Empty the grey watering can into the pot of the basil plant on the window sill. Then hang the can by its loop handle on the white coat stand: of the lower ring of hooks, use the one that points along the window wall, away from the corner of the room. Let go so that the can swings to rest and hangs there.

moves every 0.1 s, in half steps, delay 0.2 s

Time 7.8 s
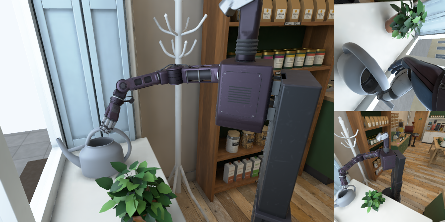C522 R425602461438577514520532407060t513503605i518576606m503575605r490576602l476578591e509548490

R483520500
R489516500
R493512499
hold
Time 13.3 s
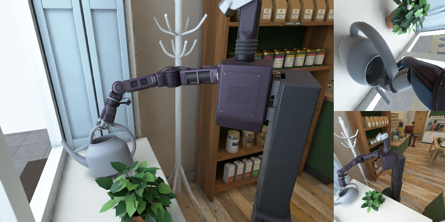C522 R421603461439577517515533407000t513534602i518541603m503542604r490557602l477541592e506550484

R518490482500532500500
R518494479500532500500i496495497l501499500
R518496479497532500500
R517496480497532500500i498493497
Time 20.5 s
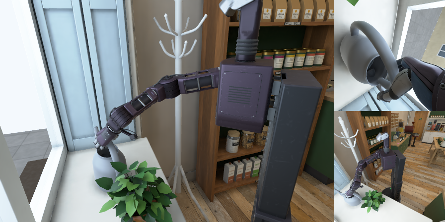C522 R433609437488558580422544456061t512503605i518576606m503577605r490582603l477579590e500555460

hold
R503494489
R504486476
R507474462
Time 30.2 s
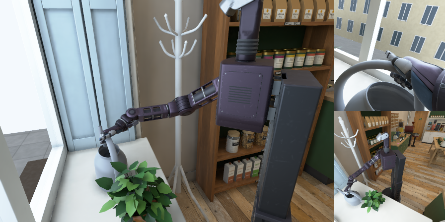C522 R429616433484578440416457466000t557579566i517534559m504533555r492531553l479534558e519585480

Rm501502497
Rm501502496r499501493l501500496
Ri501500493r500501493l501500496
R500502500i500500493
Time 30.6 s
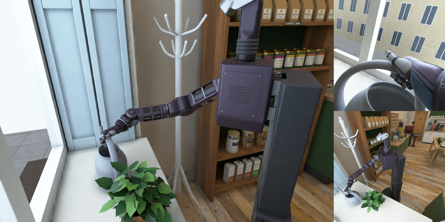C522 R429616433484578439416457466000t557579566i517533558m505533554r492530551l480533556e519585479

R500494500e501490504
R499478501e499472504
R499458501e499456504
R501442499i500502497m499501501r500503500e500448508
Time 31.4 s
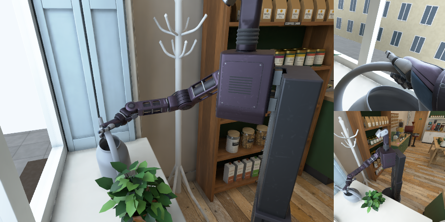C522 R429606434484578440416457466000t556580566i517533557m504533554r492531550l481533553e519576480

R501460499503500500500i500500493m500502497r499502496l501501496e497454497
R501478499t501499501i500500493m502500495r499500494l501501496e499472493
R501492499503500500500e499488496
Ri501503498m501498498r501498497e497498500
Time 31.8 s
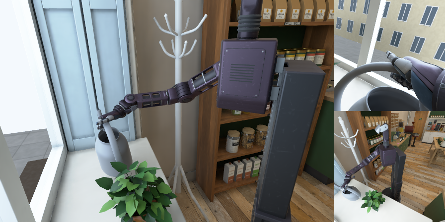C522 R429597434484579440416457466000t555580566i517532556m504535555r491533552l482532552e519566480

R501496499t498501501m500498498r501498496
Rt496502500i501504500r501498496
Rr501499495
R501490499i501502497m500501498r500501495
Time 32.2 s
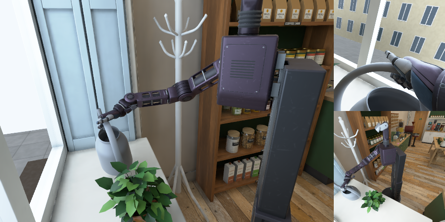C522 R429597434484579440416457466000t558579567i517532557m505533554r492531550l482532551e519566480

R503478500t499500500i501501496m499503498r499502496
R503458503
R504438504500500500500i500502497m500501500r499502501
R507420507499498499500i499502496r499503501
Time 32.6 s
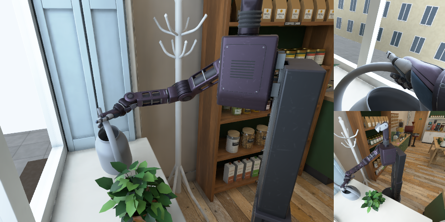C522 R429595434484579440416457466000t554581566i517533557m504533553r492530549l483532551e520566480

R511402508494498497500m501501500r499504501e497462542
R517392508493496496500i499501495m502502500e497456545
R525388506489496494500i500501494m501503499r499503499e502458544
R534390500486494494500i501500494m501503498r499502497e506464540
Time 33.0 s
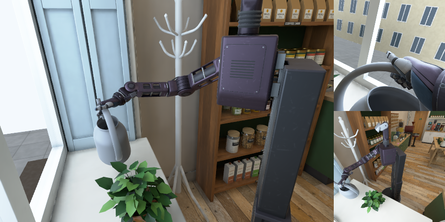C522 R430580435485577438416457466000t554580566i516533557m504533554r492532551l482532551e520561487

R542392491482492493500i502500494m500503497r499501495e509470534
R552398481480492492500i501503498m499500499r500499497e510474532
R561408470479490490500m498500498r501499496e513478530
R568416460477490489500i501503499m497500498r501499496e514484525
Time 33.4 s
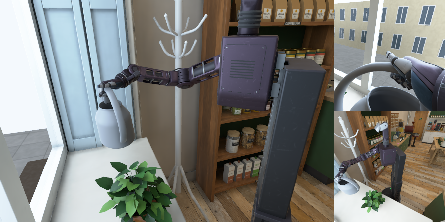C522 R436558435490571430416457468000t555580566i517532556m505534554r491532551l482532551e521553495

R570424452477488489500m498500497r500500495e513492518
R573436443479488487500i501502497m499501497e510498513
R577446436479488487500i500501496m502502498r499502496e509500508
R580456430479488487500e507504504
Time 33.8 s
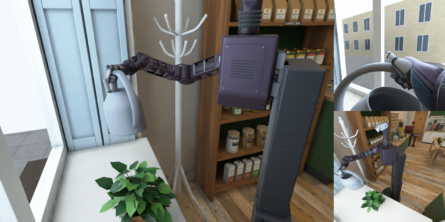C522 R450541428500559419415458469000t555580566i517533558m503533554r492531549l483532551e524551501

R580464425479488487500e503506500
R577474422480488486500m501501501r500501500e497508494
R577480419483486486500r500502501e493510487
R579488415483486486500m501502501r499503501e489516477
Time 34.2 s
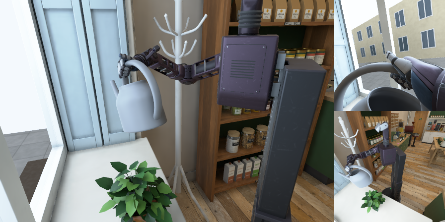C522 R466532415511545411414460469000t555580566i517532557m504533553r492531549l482532550e525551502

R577494411483486486500m501503499r499503499e487526468
R576502409484486487500i501501496m501503498r499503498e486540452
R572508408484486487500i501501495m500502497r499502496e488552438
R569514408487488487500e494562426
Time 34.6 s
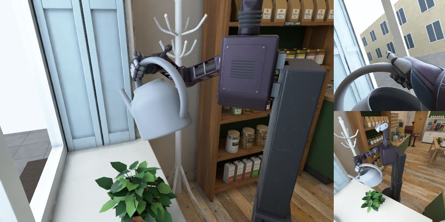C522 R484529396525530408413465465000t555580566i517532557m505534555r492532551l482532550e522557494

R567520406487488487500e500568415
R563526405489486489500i500503497m500500499r501499498e508568409
R559534404489486489500i500503498m499500498e515562411
R552540405490488490500r501499497e512542425
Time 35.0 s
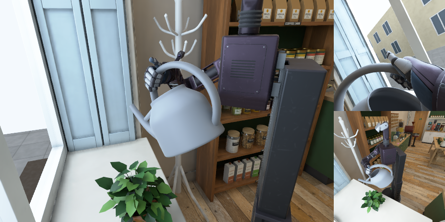C522 R496532380533520408413468462000t555580566i517532557m505534554r491532550l482532550e522567482

R548546409493488490500i500502497m499501497e501520442
R536550418496488493500i501501496m500502497r499501496e491506455
R527550431497490494500i501501495m501502497r499502496e493502462
R517544446497492497500e494502469
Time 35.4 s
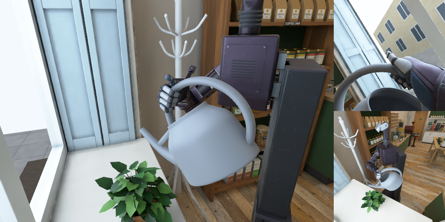C522 R508539360543511410415471456000t555580567i516532558m504533554r492531550l482532550e523576466

R511532463499494499500i501502497m501501500r500501500
R506520477500496497500r500502500
Rr499502500
Rm500502498r499503499
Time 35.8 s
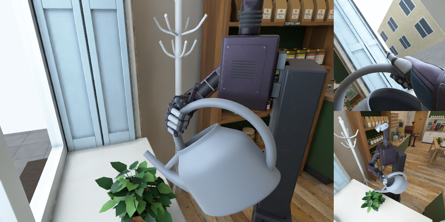C522 R512548348549508413418471451000t555580567i517532557m504533554r492531549l482532550e522576459

Rr499503498
Ri500501496m500503497r499502497
R501498499499500499500i500501495m500502496r499502496
hold
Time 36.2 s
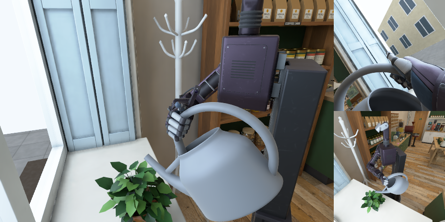C522 R512550347550508414418472450000t555580567i517532558m505534555r492532551l482532550e522576459

R500498500499500496500
R499496504497500494500i501502498m500501500r501500499
R496492507494500492500m501501500
R494490509491500489500r501500498
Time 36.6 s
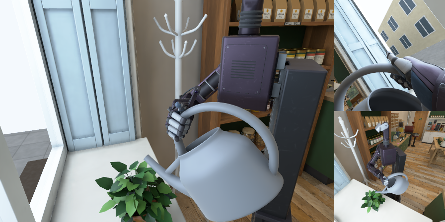C522 R512549347550507413418472451000t555580567i516531557m504534554r491532550l482532550e522576459

R492492509490500487500
R490496507491500489500i501501496m500502497r499501497
R492498506494498489500r498502496
R492498506496498490500
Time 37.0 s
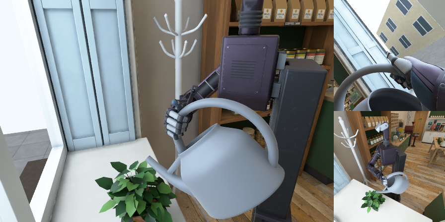C522 R511548349550499413416474452000t555580567i517532558m505533555r492531550l483532550e522576460

R492498506496500490500i500502497m500500499r500501500
R490498507496500490500m500501499
R492498506496500493500m500501498
R494498503497500494500i500502496m500502497r500502498
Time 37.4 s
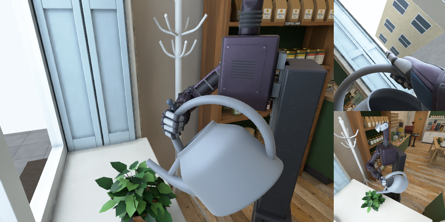C522 R509548350550494414415477452000t555580567i517531558m505533554r492531550l482532550e521574461

R497496503497500494500i500501496r500502497
R497496503497500494500i500501495m500502497r499502496
R497496503497500494500i501501495
R496496501
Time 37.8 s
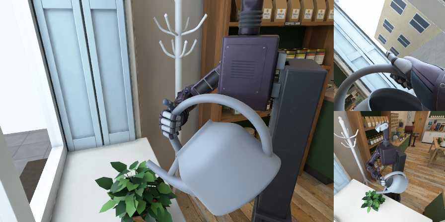C522 R507547351550490414414479453000t555580567i516532558m504533554r492532550l482532550e520573463

R496496501497500494500i501502497m500501500r500500499
R496496501497500494500m501501499
R497496503497500494500i501502498r500501499
R497496503497500494500i501502497m501502498
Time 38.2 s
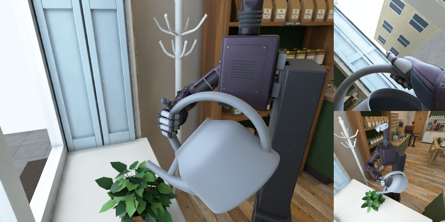C522 R507547351550488414414480453000t555580567i517531557m504533554r492531550l482532550e519572463

R497496503m501503497r499502498
R497498503499500493500r499503497
R494496503i501501495m500502496
R496496501497500494500
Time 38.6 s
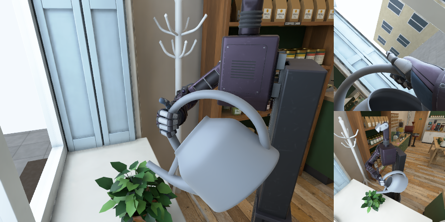C522 R506546352550485414414481453000t555580567i517532558m505534555r492531550l482532550e519572463

R497496503
R497496503497500494500
R497496503
R496496501497500494500
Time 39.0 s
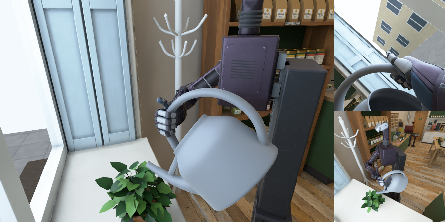C522 R505546353549483415413483453000t555580567i517531557m505533554r492532550l482532550e518571464

R496498501497500494500
R497496503497500494500
R497498503497500494500
R497496503497500494500
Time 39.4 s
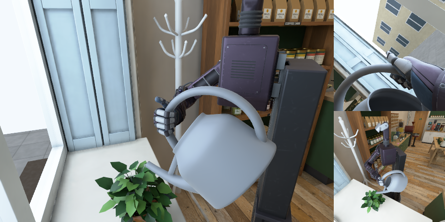C522 R504546353549481415413484453000t555580567i517531557m505533554r492532550l482532550e517570464

R496498501
R496496501497500494500
R496498501499500493500
R497496503499500493500
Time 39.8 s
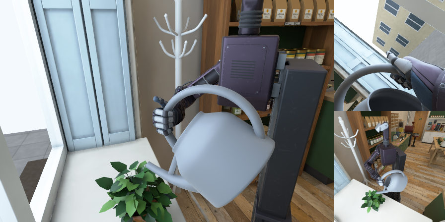C522 R503545354549479415413485454000t555580567i517531557m505533554r492532550l482532550e517569465

R497498503
R497496503497500494500
R496498501497500494500
R496496501497500494500
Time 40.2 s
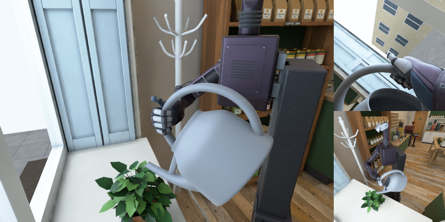C522 R502545354548477415412487454000t555580567i517531557m505533554r492532550l482532550e517569466

R496496501497500494500
R496496504497500494500
R496496504497500494500
R494496503497500494500
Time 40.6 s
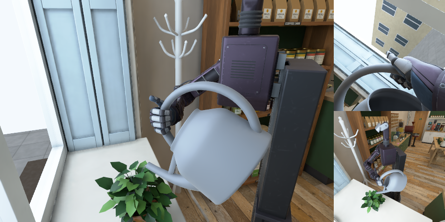C522 R501544355548475416412488454000t555580567i517531557m505533554r492532550l482532550e516568466

R494496503496500493500
R496496501
R497496503497500494500
R497496503499500493500
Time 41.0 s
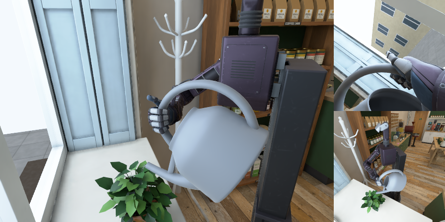C522 R500544356547472416412489454000t555580567i517531557m505533554r492532550l482532550e515567467

R494496503499500493500
R494494503497500494500
R494496503496500493500
R494496503496500493500
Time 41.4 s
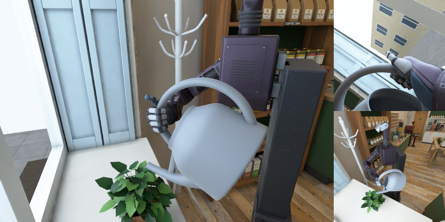C522 R499543356546470416412491454000t555580567i517531557m505533554r492532550l482532550e515566467

R493496504496500493500
R492496506497500492500
R492496506496500490500
R492494506494500492500
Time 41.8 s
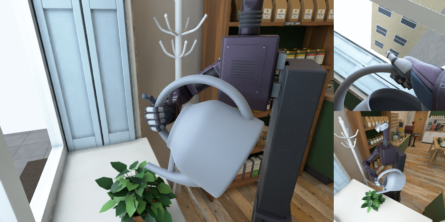C522 R497543357545467417411493454000t555580567i517531557m505533554r492532550l482532550e514565468

R492496506494498492500
R490496504496498490500e499496501
R489494506494500489500e504504501
R483494509494500489500e504504501
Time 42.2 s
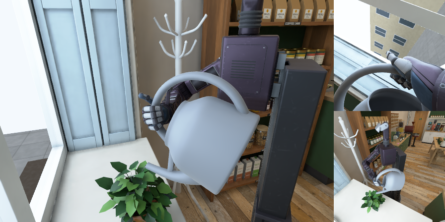C522 R495542359544463418411495454000t555580567i517531557m505533554r492532550l482532550e513563468

R479494510494500486500e503502503
R473496510496500484500e500500503
R466496511497500480500e493490504
R453496510498500476500e487478504
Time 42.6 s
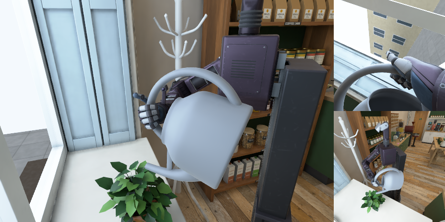C522 R491541361542457420411501454000t555580567i517531557m505533554r492532550l482532550e513563469

R443496512501500473500e487478504
R436500513506502472500e486474506
R438502517507502470500e484468510
R445504521507502467500e487468513
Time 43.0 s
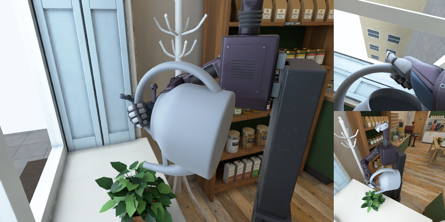C522 R482541363536452420412512453000t555580567i517531557m505533554r492532550l482532550e511558470

R453506521506502469500e494478514
R463508520506504472500e501492513
R475506517503504477500e503498511
R486504511501502482500e503500508
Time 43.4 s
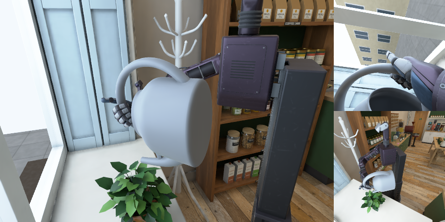C522 R470542367526450417416531456000t555580567i517531557m505533554r492532550l482532550e508552473

R493502504e501502504
R499498501499500493500
R501498499
hold
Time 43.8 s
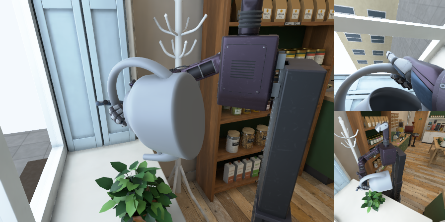C522 R466543370519450416419540458000t555580567i517531557m505533554r492532550l482532550e508551474

hold
hold
hold
R503498500
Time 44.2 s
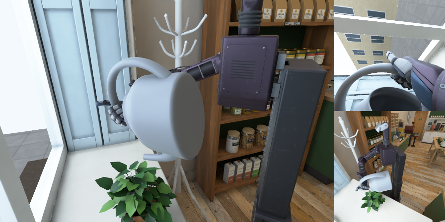C522 R465543370519449416419541457000t555580567i517531557m505533554r492532550l482532550e508551474

hold
hold
hold
hold
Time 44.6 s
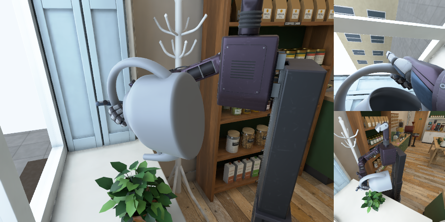C522 R466543370519449416419541457000t555580567i517531557m505533554r492532550l482532550e508551475

hold
hold
hold
hold
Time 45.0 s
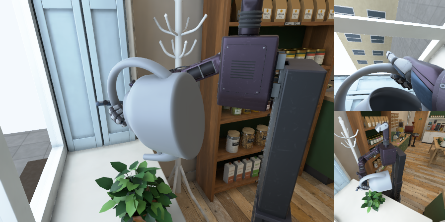C522 R466543370519449416419541457000t555580567i517531557m505533554r492532550l482532550e508551475

hold
hold
hold
hold
